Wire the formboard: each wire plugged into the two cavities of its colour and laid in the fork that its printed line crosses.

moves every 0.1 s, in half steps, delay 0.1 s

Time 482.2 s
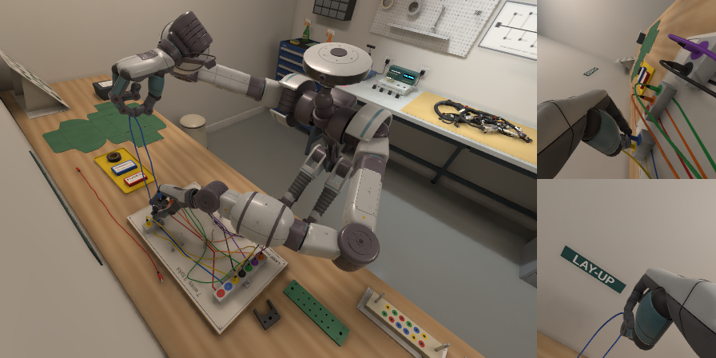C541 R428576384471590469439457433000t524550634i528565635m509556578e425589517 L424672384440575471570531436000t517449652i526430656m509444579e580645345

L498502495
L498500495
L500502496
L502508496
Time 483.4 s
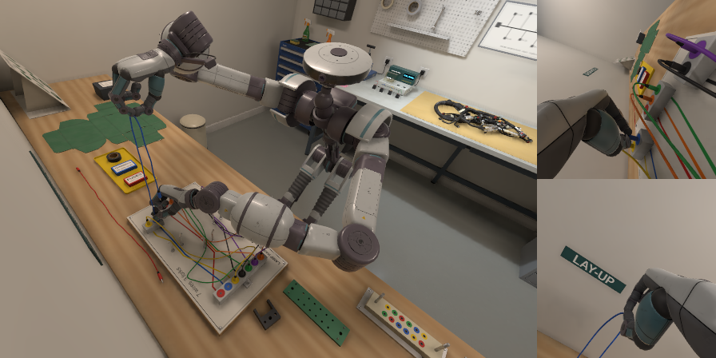C541 R428576384471591469439457433000t524550634i528565635m509556578e425589517 L424673384440575471570531436000t517449652i526429657m509444579e580646345

hold
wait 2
L500514496t506486495
L500506496t505495498i500513495m500501504
L502498496t504507500i498499498m500500507
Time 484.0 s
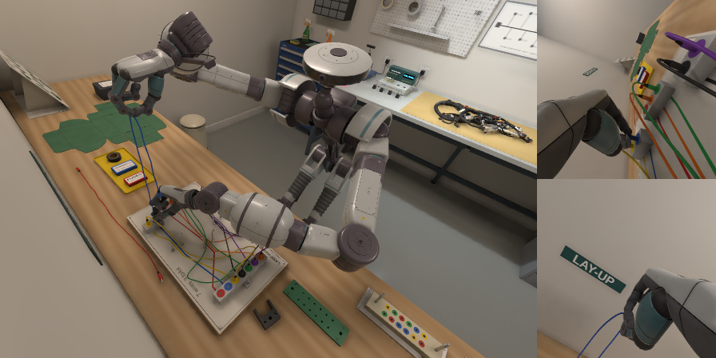C541 R427576384471591469439457433000t524550634i528565635m509556578e425589517 L424673384440575471570531436000t518449652i526429656m509444579e580645345

L504492497t504513501i497490499m500501512
L504486497t504514501i498491499m500501510
R503500499 L504482502t501510501i498492499m500502505
R505504496 L508480511t500504500i500498499m500500502
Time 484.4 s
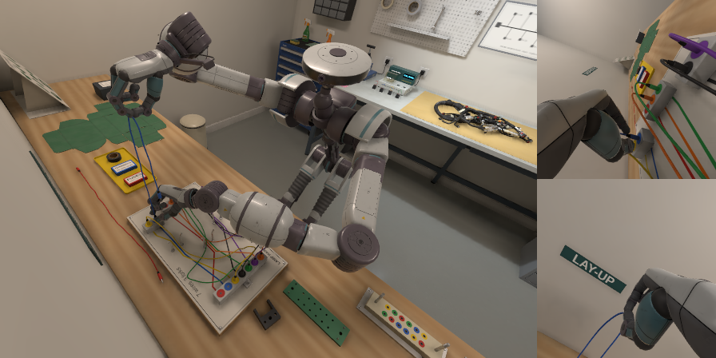C541 R427577383471591469439458433000t524550634i528565635m509556578e425589517 L424671383441575471570530436008t522462653i523421655m509446591e581644345

R509512487 L516474517
R517522473 L534452530t500499500i500501500m500499501
R526528460 L553428533499500497500e526462485
R535534451 L570412505495500493500e540434476
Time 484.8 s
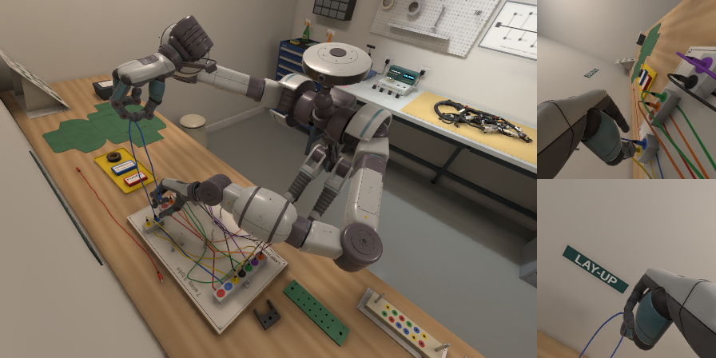C541 R430580380471591469439458433000t524550634i528565635m509556578e425590512 L429663388441575471570530436010t522464653i523420654m509446593e584640343

R540536446 L577408471492500489500e555420473
R533536452 L579414445490500488500e563418475
R525528461 L574418433489502487500e566418478
R516520474 L565430437490502485500
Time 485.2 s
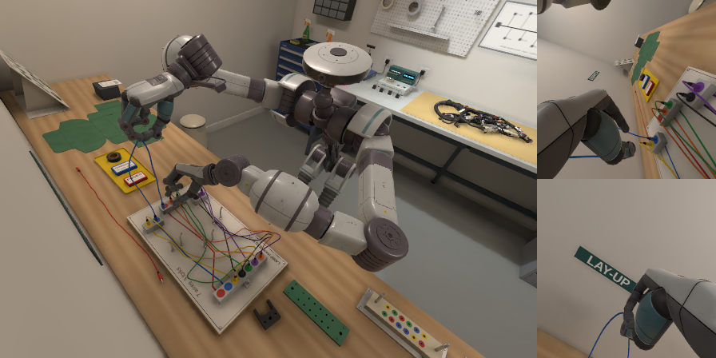C541 R437587370471591469439458433000t524550634i528565635m509556578e426591503 L445645381446577466572522434010t522463653i523420654m509445593e596624338

R509512487 L554438450493500487500
R505504496 L537458465496500491500
L523474478
L509490487497500496500
